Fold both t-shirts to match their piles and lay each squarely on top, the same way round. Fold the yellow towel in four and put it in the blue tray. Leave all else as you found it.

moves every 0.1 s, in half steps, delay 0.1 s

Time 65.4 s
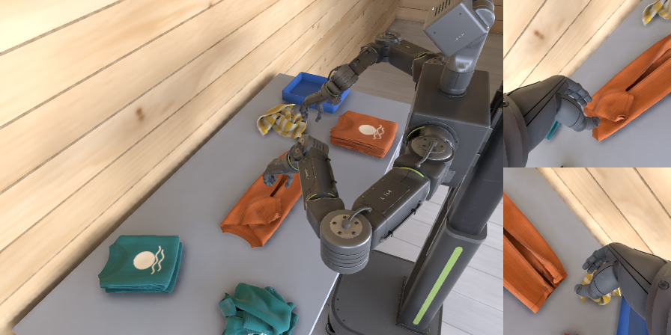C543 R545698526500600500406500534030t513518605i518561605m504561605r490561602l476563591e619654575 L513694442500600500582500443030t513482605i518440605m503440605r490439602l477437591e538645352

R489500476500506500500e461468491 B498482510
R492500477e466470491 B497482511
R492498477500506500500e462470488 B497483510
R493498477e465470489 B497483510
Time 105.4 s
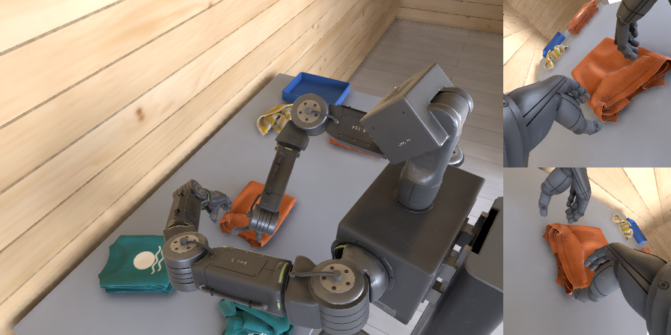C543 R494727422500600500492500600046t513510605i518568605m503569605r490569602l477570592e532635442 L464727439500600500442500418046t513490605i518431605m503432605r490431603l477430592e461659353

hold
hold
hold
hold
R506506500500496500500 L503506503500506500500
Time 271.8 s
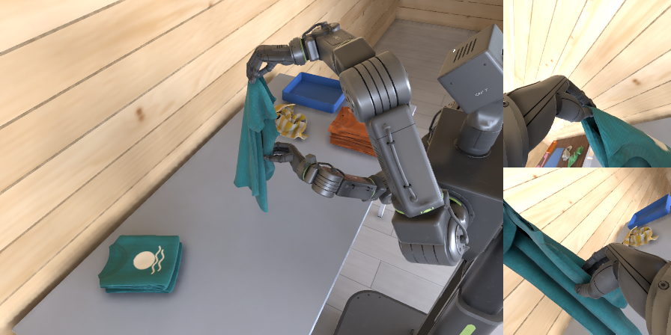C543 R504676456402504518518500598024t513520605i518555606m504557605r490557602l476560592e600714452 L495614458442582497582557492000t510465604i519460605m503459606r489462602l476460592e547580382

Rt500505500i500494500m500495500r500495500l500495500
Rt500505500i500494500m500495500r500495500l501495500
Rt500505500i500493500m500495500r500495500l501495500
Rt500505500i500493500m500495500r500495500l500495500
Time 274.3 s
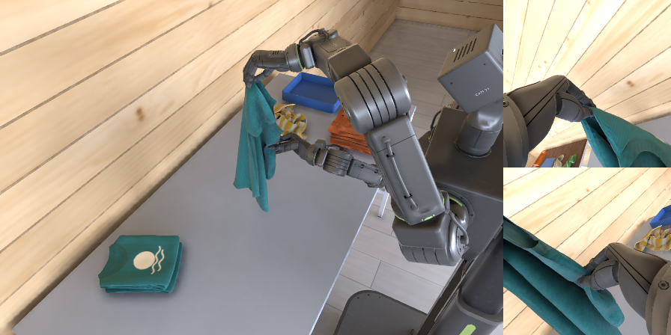C543 R507674463401510493492493599000t513531606i518541605m505542606r490538602l477540592e610714465 L493615453445583505582555484000t510465604i519460605m503459607r489462602l476460592e543578372

R513482525509470492500 L494502478503514498500
R513480525509470492500 L494502478502514496500
R514480524509468492500 L496502477502514496500
R514478524509468492500 L496502477502514496500
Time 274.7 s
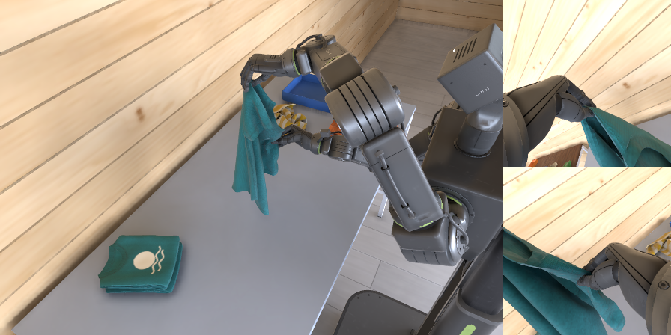C543 R509672466404515477475489596000t513531606i518542605m505541606r490538602l477540592e615710477 L492615450447584511581555478000t510465604i519460605m503459607r489462602l476460592e539578365

R514478524511470491500 L496504477502516496500
R514476524516474488500 L496504477502516496500
R513474522521478485500 L496504477502516496500
R512470521523480484500 L496504477502516496500
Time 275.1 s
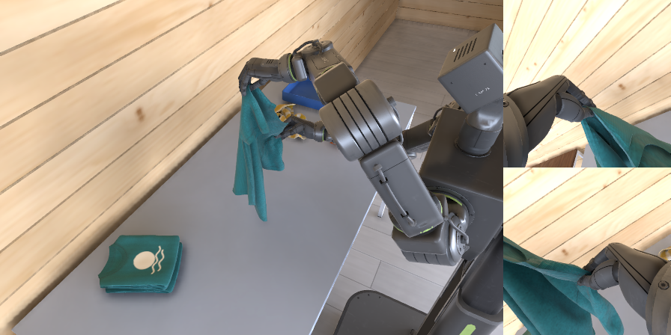C543 R511669470410522463459485590000t513531606i518542605m505541606r490538602l477540592e619703491 L491616447449585517580553472000t510465604i519460605m503459607r489462602l476460592e536579357

R511466519526480485500e509422574 L496504477502516496500e473520458
R511462519526480485500 L496506477501516495500e467524457
R511460519528480484500 L496506477501516495500e465530456
R511458519528480484500 L494506478503516494500e466532458
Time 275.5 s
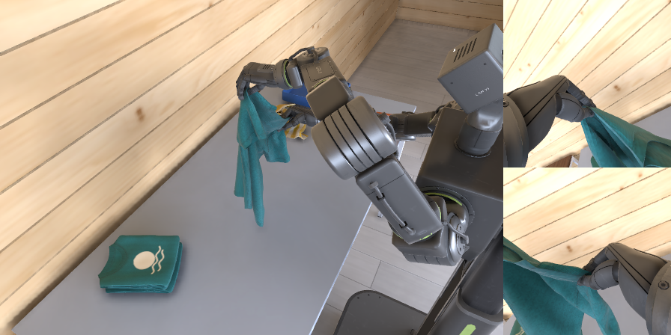C543 R513665473417535457448477582000t513531606i518542605m505541606r490538602l477540592e621691502 L490617444453586522578552465000t510465604i519460605m503458607r489462602l476460592e532582350

R510458517528480484500 L494506478503514494500e466534458
R511454514528480484500 L494508478501516495500e467534459
R511452514526482485500 L494508478502516496500e469534460
R511452514526482485500 L494508478502516496500e475532461
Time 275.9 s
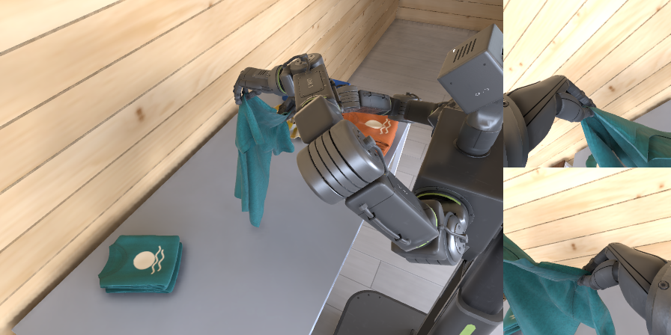C543 R514659476426549454437470572000t513531606i518542605m505541606r490538602l477540592e622678511 L489618441458587527577550459000t510465604i519460605m503458607r489462602l476460592e527587343

R510454513526482485500 L497508479502514496500
R509454511527482486500 L497508479501514495500
R508454509529482485500 L498508480501516495500
R508456509530486487500 L496508481501516495500
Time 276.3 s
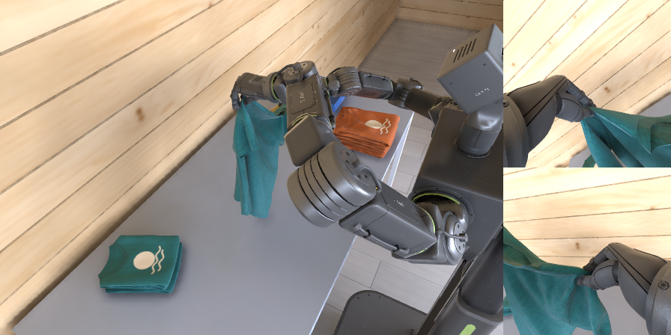C543 R516652479435561456428467560000t513531606i518542605m505541606r490538602l477540592e622667515 L488620438462587531574549454000t510465604i519460605m503458607r489462602l476460592e523591337

R507456508531490489500 L496508481501516495500
R506456506531492489500 L496510481503514494500
R506456506532494491500 L499510482503514494500
R508458505530494492500e484450505 L499510482501512495500
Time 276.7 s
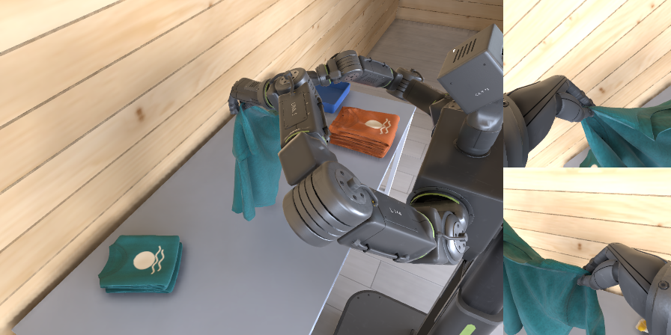C543 R517645481442573463421463549000t513531606i518542606m505541606r490538602l477540592e619659517 L488622436468588535571547448000t510465604i519460605m503458607r489462602l476460592e522595332

R506458503530494492500 L499510482501514495500
R506458503528494493500 L500510484501512495500
R506458503527494491500 L498512485501512495500
R504458502527496491500 L499512487501512495500
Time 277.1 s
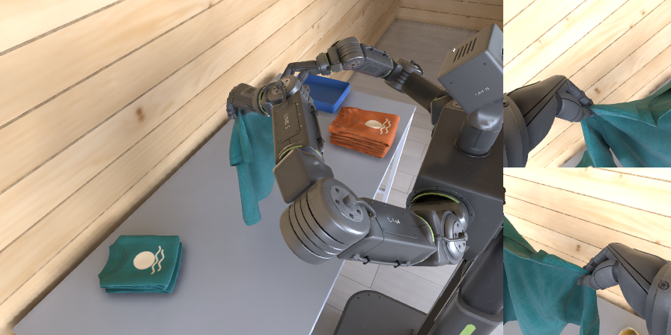C543 R518639482447581473418459540000t513531606i518542606m505541606r490538602l477540592e617652518 L487624433474589538569545443000t510465604i519460605m503458607r489462602l476460592e520599327

R504460502525496492500e480454498 L499510487502512496500
R505462501525496492500e487452498 L499510487502512496500e496514486
R505462501524496493500e492450498 L501510486502510496500e497516483
R505464501522496494500e491452496 L502510487501510495500
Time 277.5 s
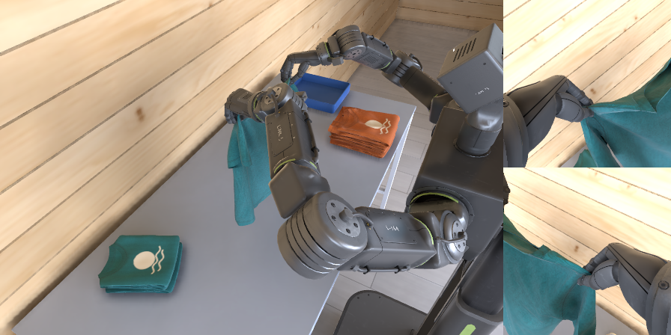C543 R518633483452586484415458532000t513531606i518542606m505541606r490538602l477540592e614645517 L487626432478589540566544439000t510465604i518460605m503458607r489462602l476460592e519602324

R504468500520496495500e494460497 L502510487500508496500
R504476500516496495500 L500506493501506497500
hold
hold
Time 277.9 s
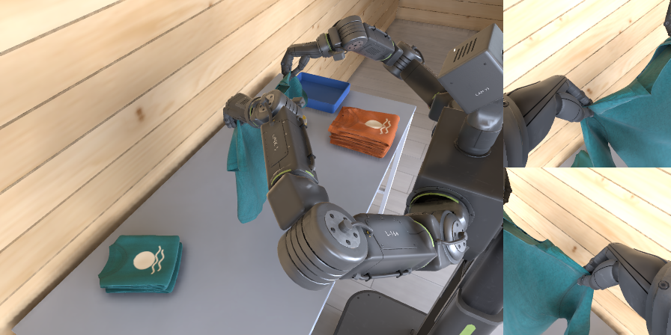C543 R519628483455589493413458525000t513532606i518542606m505541606r490538602l477540592e613638517 L487627430483589542564542436000t510465604i518460605m503458607r489462602l476460592e519604321

hold
hold
R502498499
hold
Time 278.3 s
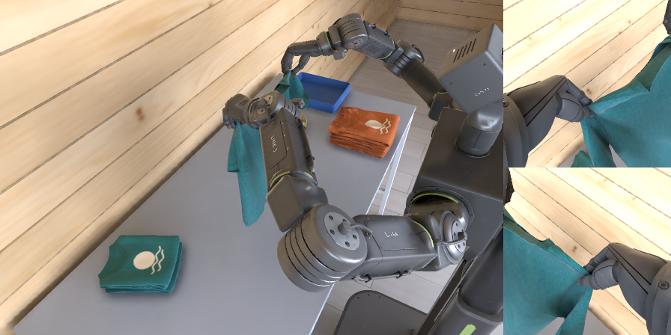C543 R519628484456590495412458524000t513532606i518542606m505541606r490538602l477540592e613638517 L487627430483589542564543436000t509465604i518460605m503458607r489462602l476460592e519604321

hold
hold
hold
hold
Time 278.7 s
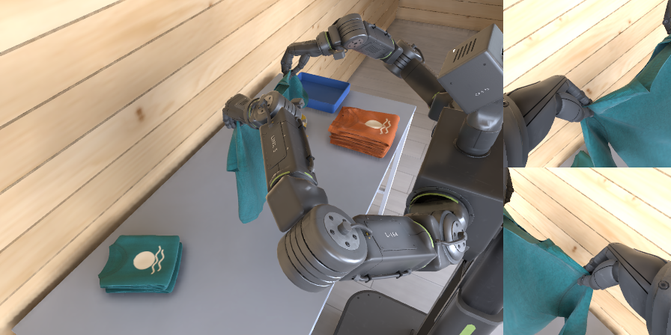C543 R519628484456590495412458524000t513532606i518542606m505541606r490538602l477540592e612638517 L487627430483589542564543436000t509465604i518460605m503458607r489462602l476460592e519604321

hold
hold
hold
B500503496
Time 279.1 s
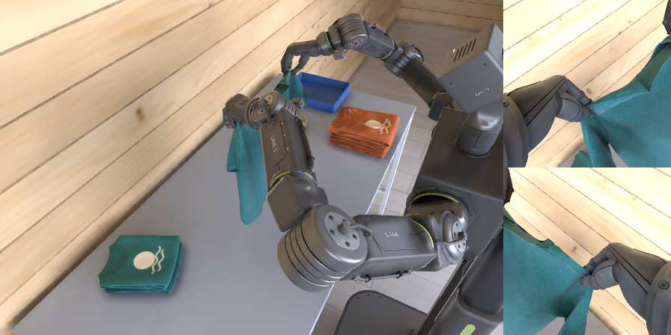C543 R519627484456590495412458524000t513532606i518542606m505541606r490538602l477540592e612638517 L487627430483589542564543436000t509465604i518460605m503458607r489462602l476460592e519604321

B500510486
B501521473
B501531459
B502540447
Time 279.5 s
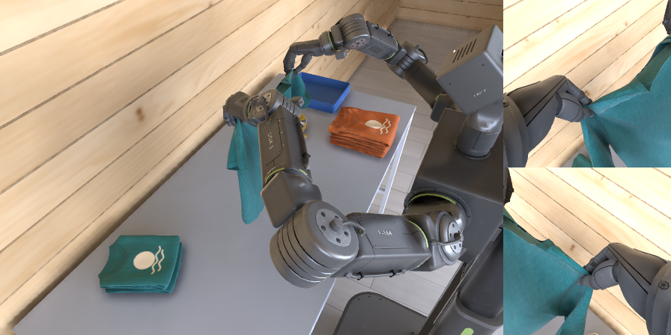C543 R521628485455589496413458527000t513532606i518542606m505541606r490538602l477540592e615638513 L487627433484589542561542433000t509465604i518460605m503458607r489462602l476460592e514604322

B502548438
B503553431
B504557425
B505558423
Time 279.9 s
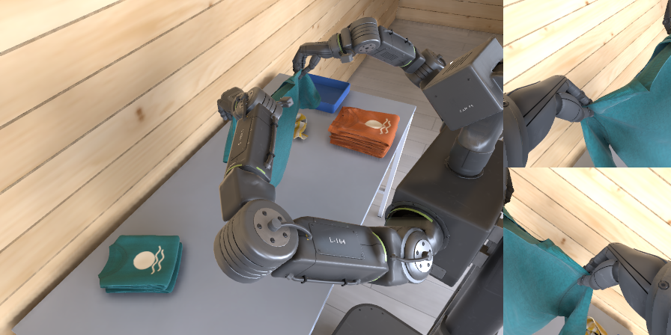C543 R528627484456590504419458542000t513531606i518542606m505541606r490538602l477540592e626638497 L485627438492589545549543424000t509465604i518460605m503458607r489462602l476460592e493604325

B504558424
B504555427
B503551433
B502544441
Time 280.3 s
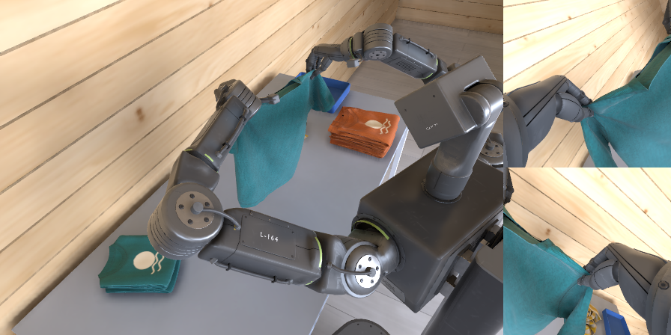C543 R536628483458590514431458559000t513531606i518542606m505541606r490538602l477540592e635638473 L484628448502589545530542415000t509465604i518461605m503457607r489462602l476460592e468604336

B502537452
L507498499 B501527464
B500517478
B500507491
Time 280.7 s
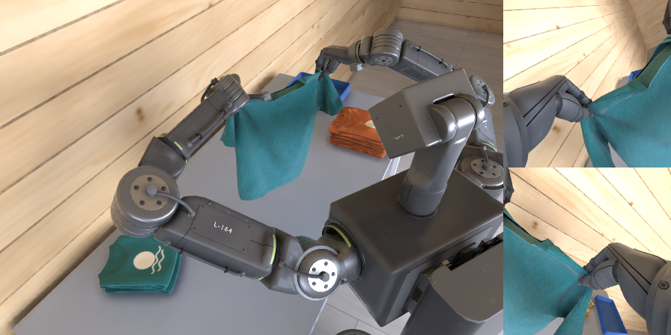C543 R541627480460590520440458568000t513531606i518542606m505541606r490538602l477540592e638638457 L485627453509589545518543411000t509464604i518461605m503457607r489462602l476460592e452604346

hold
hold
hold
hold
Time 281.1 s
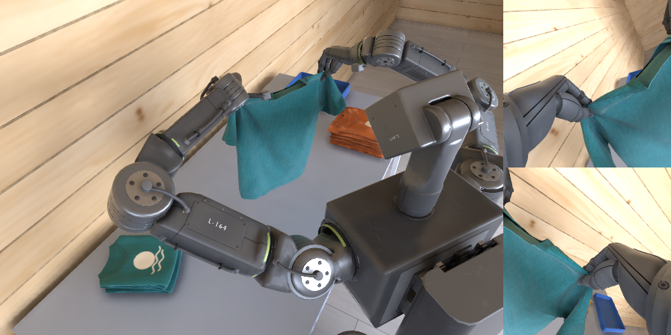C543 R543628481460590521441458569000t513532606i518542606m505541606r490538602l477540592e639638455 L486627454510589544516543411000t509464604i518461605m503457607r489462602l476460592e451604347

hold
hold
hold
hold
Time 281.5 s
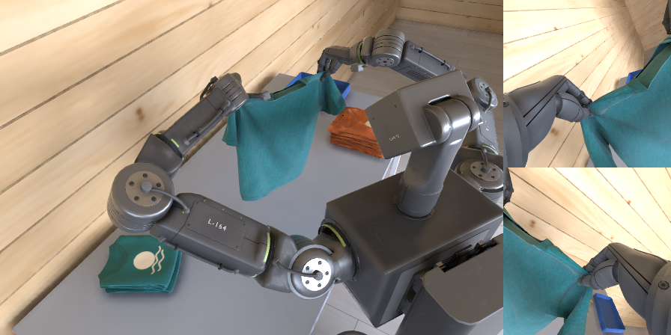C543 R542627480461590521441458569000t513532606i518542606m505541606r490538602l477540592e639638455 L486627454510589544516543411000t509464604i518461605m503457607r489462602l476460592e451604347

hold
hold
hold
hold
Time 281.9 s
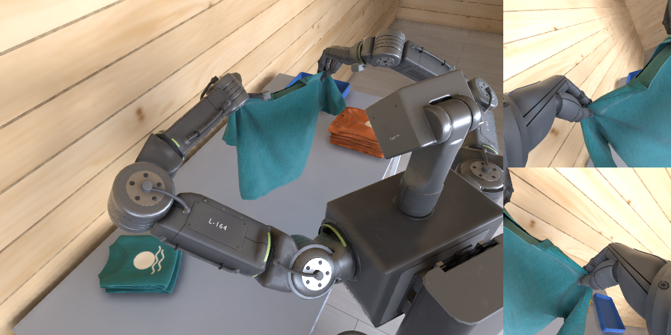C543 R542628480461590521441458569000t513531606i518542606m505541606r490538602l477540592e639638455 L486627454510589544516543411000t509464604i518461605m503457607r489462602l476460592e451604347

hold
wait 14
R500498496
R496498485e498488499 L494498495500502500500
R491498472500502500500e499476497 L488498492500504500500
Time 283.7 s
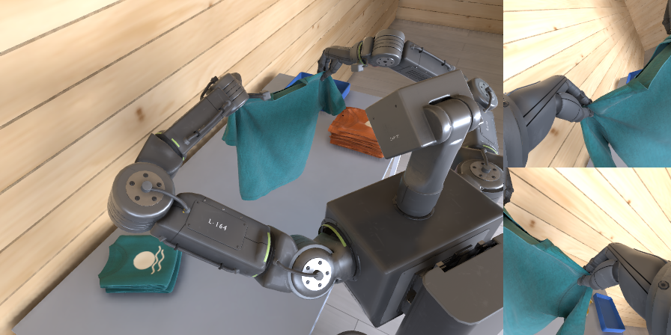C543 R542627480461590521441458569000t513531606i518542606m505541606r490538602l477540592e639638455 L486627454510589544516543411000t509464604i518461605m503457607r489462602l476460592e451604347

R487498461e500466496 L481498489500506500500
R484500453498502499500e498462495 L477498487500508500500
R482500450498502499500e495460496 L475500486500508500500
R481500447498502499500e491460496 L473500487500508500500
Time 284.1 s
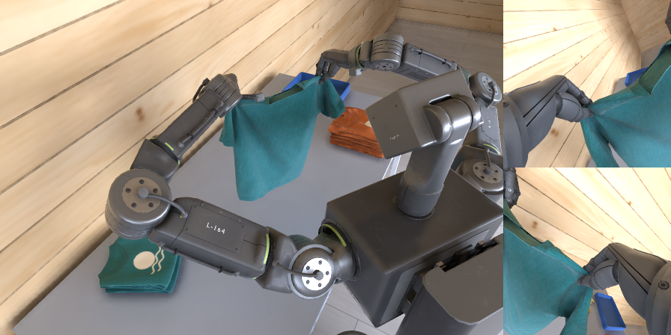C543 R540628475461590521442459570000t513531606i518542606m505541606r490538602l477540592e639633454 L483627453511589544513542410000t509464604i518461605m503457607r489462602l476460592e450606345

R479500446498502499500e489456495 L473500487500508500500
R478500443498502499500e487454494 L471500487500508500500
R477500441498502499500e481450493 L471500487500510500500
R475500440498502499500e477448492 L470500484500510500500
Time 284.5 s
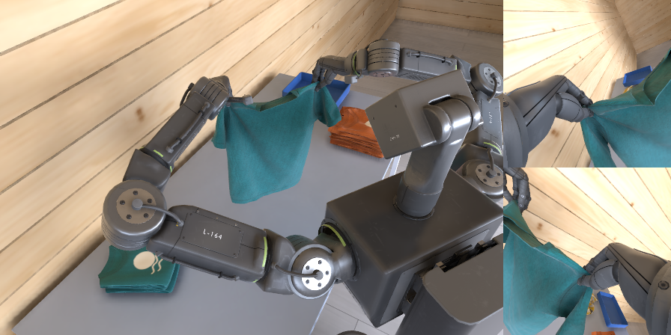C543 R537628466462590521443459571000t513531606i518542606m505541606r490538602l477540592e637626453 L478628451513589543509542410000t509464604i518461604m503457607r489462602l476460592e448609342

R475500440498504499500e474446490 L470500484500510500500
R473500439e470444488 L469500486502510501500
R472500436498504499500e467442487 L467500485502510501500
R470502436496502498500e464438483 L467500485500510500500
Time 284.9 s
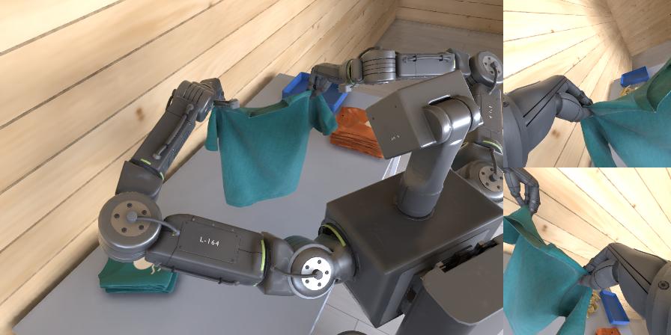C543 R532628457462590521444460573000t513531606i518542606m505541606r490538602l477540592e634618452 L473628449516589543504542410000t509464604i518461604m503457607r489462602l476460592e446613339

R470502436496504498500e461436480 L467502485500510500500
R470502436e458436476 L467502485500510500500
R469502435498504499500e455434473 L467502485500512500500
R469502435e453434467 L465502486500512500500
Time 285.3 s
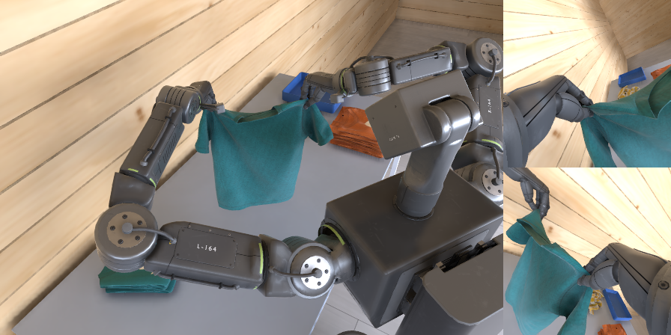C543 R527629447463591520445462574000t513531606i518542606m505541606r490538602l477540592e627607449 L467628447518589542499543410000t509464604i518461604m503457607r489462602l476460592e444617337

R469502435499504497500e451434464 L467502487500512500500
R469504435e449434459 L465502486500512500500
R469504435496504498500e448436451 L467502485500512500500
R466504436496504498500e447436447 L467502485500512500500
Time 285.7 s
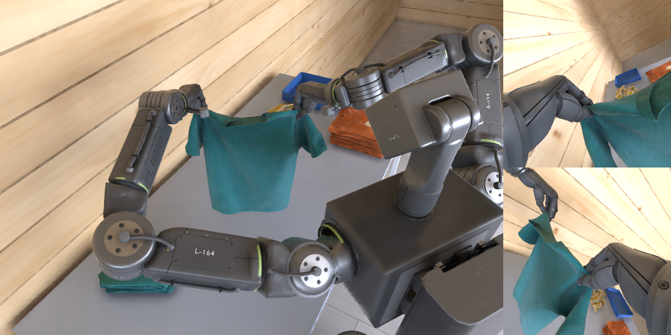C543 R521629436465591520446463575000t513531606i518542606m505541606r490538602l477540592e620596443 L461629445521589540493542410000t509464604i518461604m503457607r489462602l476460592e443620335

R465502437496506498500e446438440 L467502485500512500500
R467502438497506497500e443440434 L470502484500512500500
R466504440498508495500e441442428 L471504482500512500500
R468504441497510492500e440448426 L473504483500512500500
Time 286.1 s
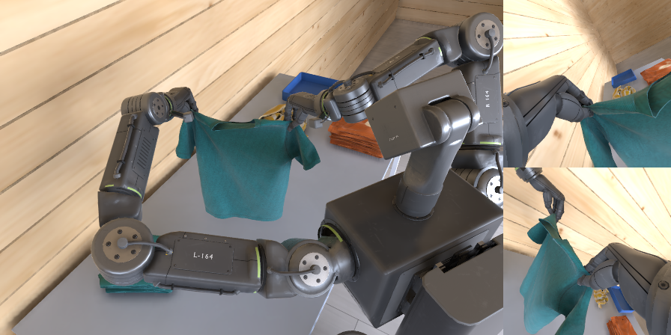C543 R515630426467592519448465578000t513531606i518542606m505541606r490538602l477540592e611586434 L456630443524589538487542410000t509464604i518461604m503457607r489462602l476460592e442623335

R467504443497512492500e438458429 L473504483500514500500
R467502443496512494500e441464428 L474502484500514500500
R468502445496512494500e443470427 L475504482500514500500
R469502448498512495500e444478435 L477504483502512501500
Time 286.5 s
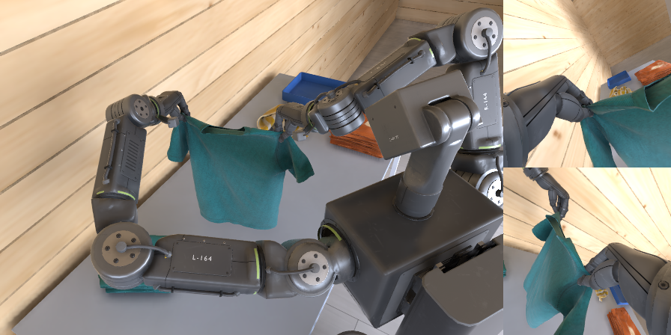C543 R509631417472594520452468582000t513531606i518542606m505541606r490538602l477540592e601578422 L451631440527589536480542412000t509464604i518461604m503457607r489462602l476460592e442625334

R470502451498510495500e444488445 L478504481502512501500
R470502451498510495500e444496454 L479504484501512503500
R471504453496510494500e445500461 L479504484499512502500
R472504456496510494500 L481502484499510502500
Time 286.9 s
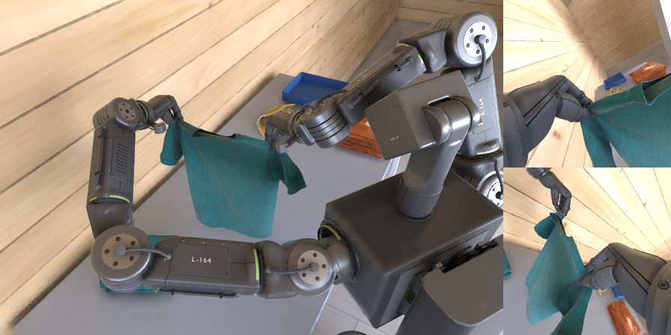C543 R504632409477595520456471585000t513531606i518542606m505541606r490538602l477540592e592575412 L447632437529589535474543413000t509464604i518461604m503457607r489462602l476460592e441627334

R475504460498508495500 L483502485500510500500
R477502463498508495500 L485502484500508500500
R486502474 L492502490500506500500
L496500494
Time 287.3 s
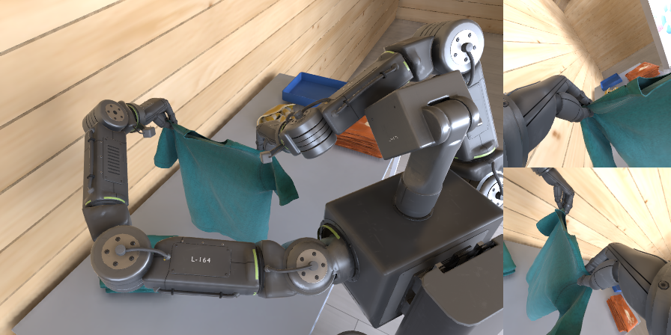C543 R499632403481596520459474588000t513531606i518542606m505541606r490538602l477540592e584576406 L444632435531589533469543415000t508464604i518461604m503457608r489462602l476460592e441628334

hold
hold
hold
hold
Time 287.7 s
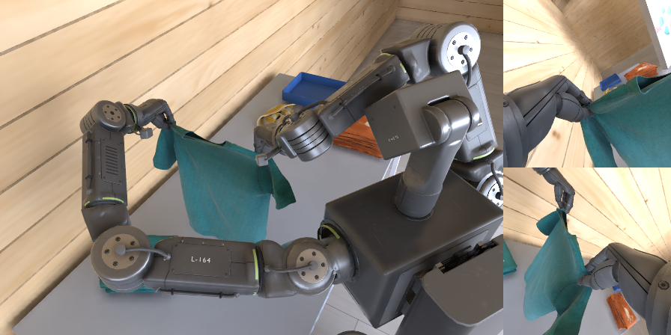C543 R499633402482596520460474588000t513531606i518542606m505541606r490538602l477540592e583576405 L443633434531589533468542415000t508464604i518461604m503457608r489462602l476460592e441628335

hold
R505498498 L505498498
hold
hold
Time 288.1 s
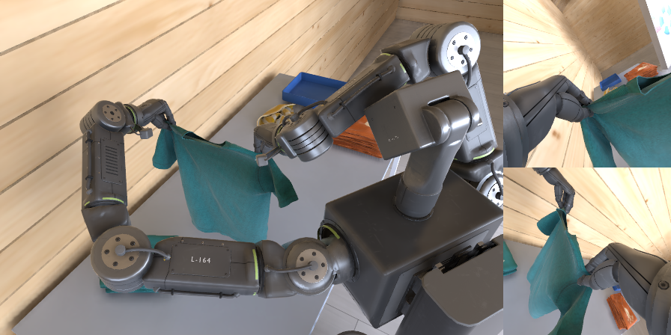C543 R499633402482596520460474588000t513531606i518542606m505541606r490538602l477540592e583576405 L443633434531589533469542415000t508464604i518461604m503457608r489462602l476460592e441628334

L504498500
hold
hold
R503498499
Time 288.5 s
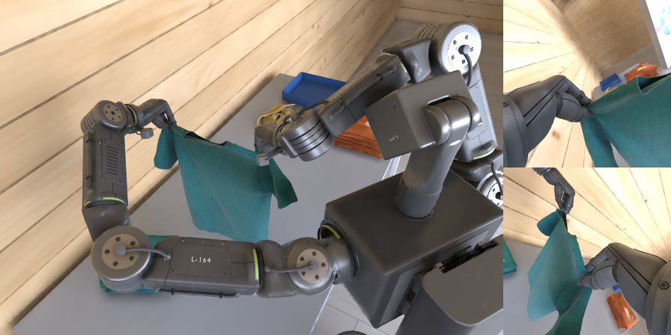C543 R499632402482596520460474588000t513532606i518542606m505541606r490538602l477540592e583576405 L443633434531589533469542415000t508464604i518461604m503457608r489462602l476460592e441628334

hold
hold
hold
hold
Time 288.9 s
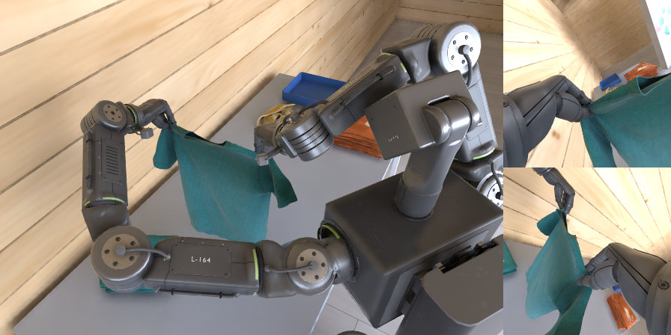C543 R499632402482596520460474588000t513532606i518542606m505541606r490538602l477540592e583576405 L443633434531589533469542415000t508464604i518461604m503457608r489462602l476460592e441628334

hold
hold
hold
R506514501 L506512501
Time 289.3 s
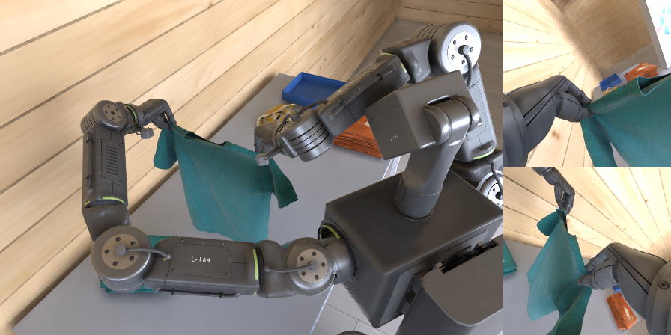C543 R499632402482596520460474588000t513532606i518542606m505541606r490538602l477540592e583576405 L443633434531589533469542415000t508464604i518461604m503457608r489462602l476460592e441628335

R507528503 L507528503
R510542507 L507542508497500501500
R511548510 L508548510
R511552514 L511550514
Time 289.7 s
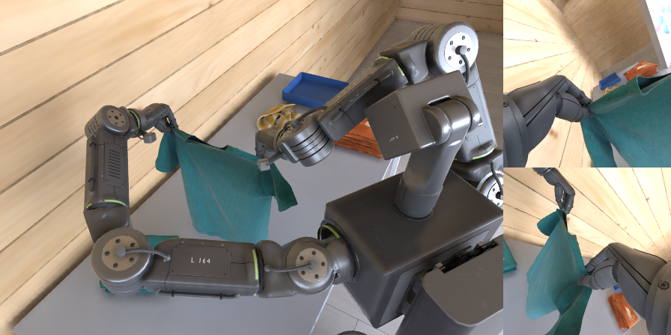C543 R499637403482596520460474588000t513532606i518542606m505541606r490538602l477540592e582577406 L444637435531589533468542415000t508464604i518461604m503457608r489462602l476460592e441629334

R513552515 L515550516497500501500
R516552518501502498500e484520530 L518550519
R520552524e482522534 L520550524497500503500
R521550530502504496500e486522535 L521552530496500505500
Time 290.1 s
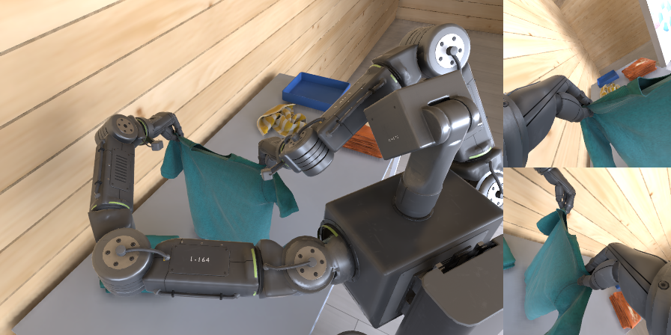C543 R501646406482596520460474588000t513532606i518542606m505541606r490538602l477540592e580578408 L446646438531590531468541414000t508464604i518461604m503457608r489462602l476460592e441631335

R525550536503506495500e489524539 L525550536
R528550539501506494500e490530546 L530550540497498505500e500496533
R531550543501506494500e493530548 L531548543497498505500
R531548547501506494500e497530549 L533548548
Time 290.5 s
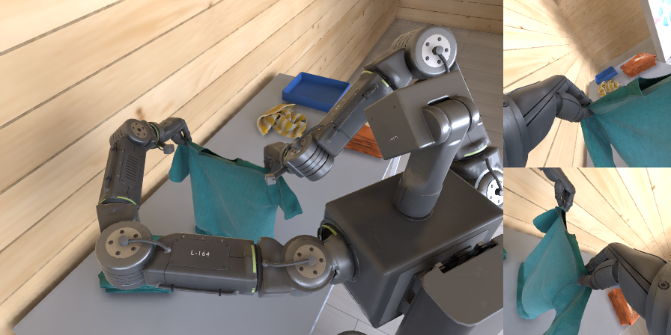C543 R504654412485597521462475589000t513532606i518542606m505541606r490538602l477540592e579582415 L449654444528591529468538413000t508464604i518461604m503457608r489462602l476460592e440632339

R532548550501506494500e498536556 L535548549496500505500
R533548548501506494500e499538555 L535548549496500505500
R533550548501506494500e501538551 L533548548496500505500
R532550546e505534546 L531548547496498505500
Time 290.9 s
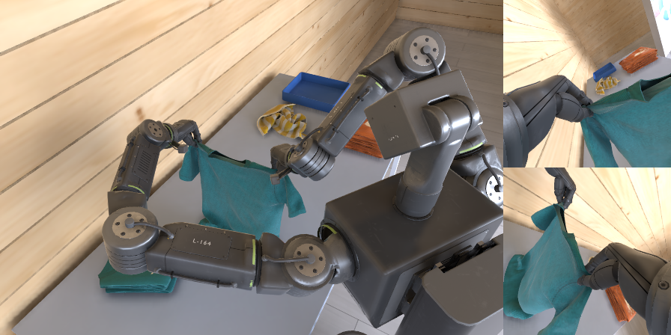C543 R509662420490597522464476590000t513532606i518542606m505541606r490538602l477540592e578587423 L454662452526593527467535412000t508464604i518461604m503457608r489462602l476460592e441631346

R530550545499504497500e508530539 L530548545497498505500
R531548543497504497500e509516524 L531548543497498505500
R529548542496506498500e508506510 L531546543497498507500
R529546542496506498500e507502508 L531544543
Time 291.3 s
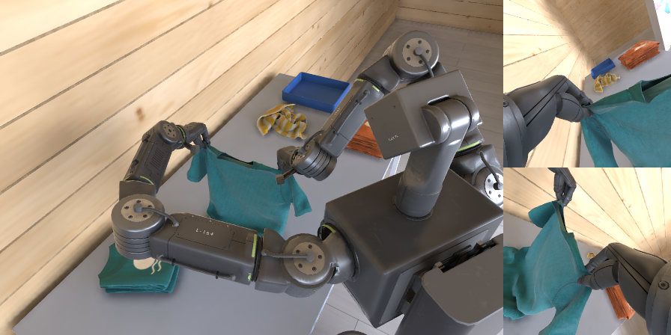C543 R514670427492597521466477591000t513532606i518542606m505541606r490538602l477540592e580592430 L458671460524594525467532411000t508464604i518461604m503457608r489462602l476460592e442631354

R527544541496506498500e505502504 L530544540497498505500
R527542541496504498500e506506511 L528542539497498505500
R526540539496504498500e508512517 L526542539497498505500
R525538536496504498500e507518523 L525538536497500505500
